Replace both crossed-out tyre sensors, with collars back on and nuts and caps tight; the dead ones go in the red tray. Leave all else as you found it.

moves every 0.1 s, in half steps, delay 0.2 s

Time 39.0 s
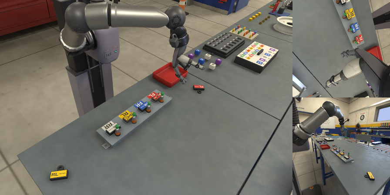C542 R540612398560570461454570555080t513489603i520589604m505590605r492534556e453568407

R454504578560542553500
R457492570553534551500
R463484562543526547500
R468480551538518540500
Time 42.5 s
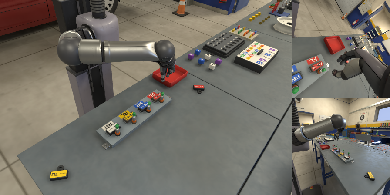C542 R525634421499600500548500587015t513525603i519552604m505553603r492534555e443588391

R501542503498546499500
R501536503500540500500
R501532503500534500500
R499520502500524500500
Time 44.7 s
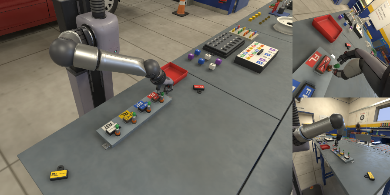C542 R525654421500600500578500562019t513523604i520555605m505555605r492534555e439588389

Ri500496500m500495500
Rt500503500i500496500m500495500
Rt500503500i500496500m500495500
Rt500503500i500496500m500495500
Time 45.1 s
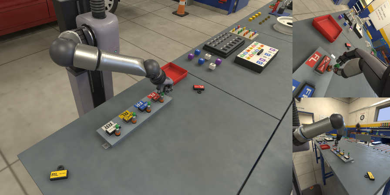C542 R525654421500600500578500562012t513526604i520551605m505550605r492534555e439588389

Rt500504500i500495500m500495500
Rt500499500i500495500m500499499
Rt500501500i500497500m500498499
Rt500506498i499499499m500497498r500500499
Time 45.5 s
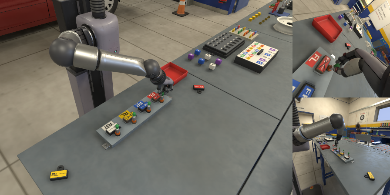C542 R525654421500600500578500562007t513527605i521547606m506546606r492534555e439588389

Rt501512497i498498498m499495498r500500498
Rt501511497r500500497
R501498503500492500500i499496498
R501498503500456500500t500508497r500500498
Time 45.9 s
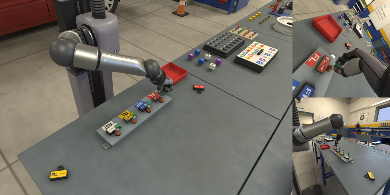C542 R525654421500600500578500562005t513529604i520547605m505546605r492534554e439588389

R501498503500414500500t500508498r500500498
R501500503500382500500r500500498
R501500503500370500500
R501498503500366500500t499509497i498493498r500500498
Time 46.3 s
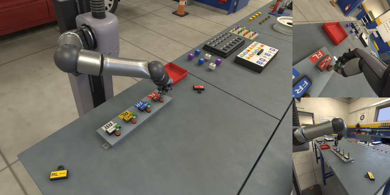C542 R525654420499600499538501593004t514529604i520548605m505544605r492534551e445596388

R499498504500366500500t498510497i498492498m500497499r500500498
R498498503502366501500t497511496i498491497
R498498503502366501500r500501498
R499498502500366500500
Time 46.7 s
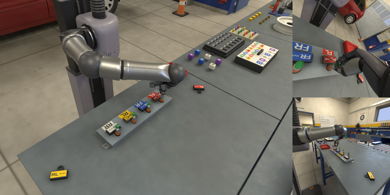C542 R525654421500600500459500591003t514530604i520548606m504544605r492534549e463602395

R499498502500366500500e569488566
R499498502499368502500e555460569
R499498502499368502500r500501499e541432572
R499498502498368499500e527418567
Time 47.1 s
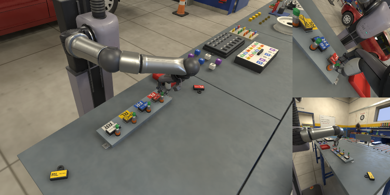C542 R525654421500600500410500543003t513530604i520548605m504544605r492535548e475600407

R499498502500368500500e510416560
R497498501500368500500e496422545
R498498499499366502500
R500498500499366502500
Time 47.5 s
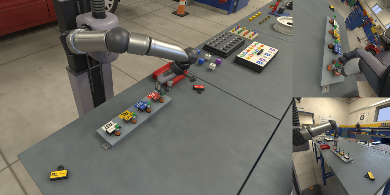C542 R525654421500600500406500465003t513530604i520548605m504544605r492536547e478586417

R500498500500368500500t498510497r500501500
R499500502502368501500
R499500502502368501500
R501500503500368500500
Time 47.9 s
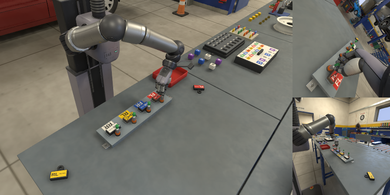C542 R525654421500600500470500405003t512530604i520548605m504543605r492536547e472577416

R501500503500368500500
R501500503500368500500
R498500503500368500500
R499500504500368500500
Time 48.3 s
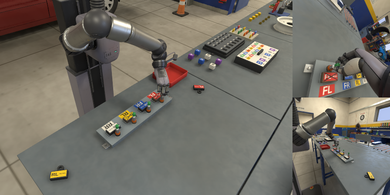C542 R525654421500600500539500408003t512530604i520548605m504543605r492537547e459573408

R501500503500374500500
R501498503500412500500
R501498503501454498500
Rt499510496m501498499
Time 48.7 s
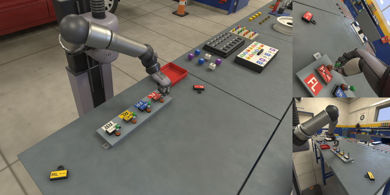C542 R525654421500600500590500457003t512530604i520548605m504544605r492537547e445575398

hold
R501500503
hold
Rt500508497i499493497m500498499
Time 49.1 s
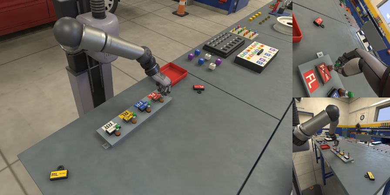C542 R525654421500600500593500464003t511530604i520548605m505544605r492537547e443575397

R501500503499502502500t501503499i500498499m500499499
R501500503499506502500t501499500i500501500m499500500
R501500503500512500500t501498500i500503500m500502500
R501500503500522500500t501497500i500504500m500503500
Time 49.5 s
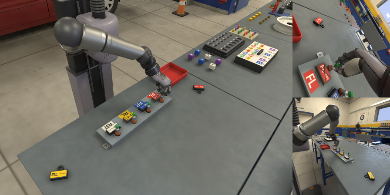C542 R525654421500600500593500462005t511529604i521548605m505545605r492537547e444575398

R501500503500556500500t501496500i500505500m500504500
R501500503500594500500t501494500i500506500m500511500r500499504
R503498502498620499500t501496500m500510500r500497505
R502498501497628501500m500506500r500498505
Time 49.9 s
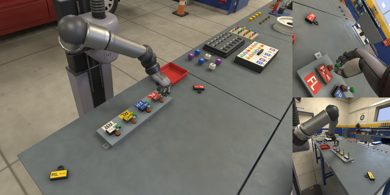C542 R525654421500600501571501430017t512523604i520554605m505553605r492536549e449573401

R501498503497630501500r500499505
R499498502497630501500
R499498502498630499500r500500503
R501498503498630499500
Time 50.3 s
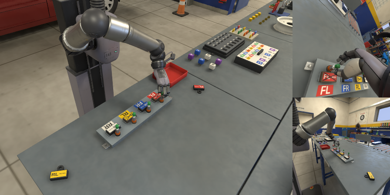C542 R525654421500600500500500400021t512522604i520556605m505556605r492534554e465573412

R501498503500630500500
R499500502500630500500
R499500502500630500500
R499500502500628500500
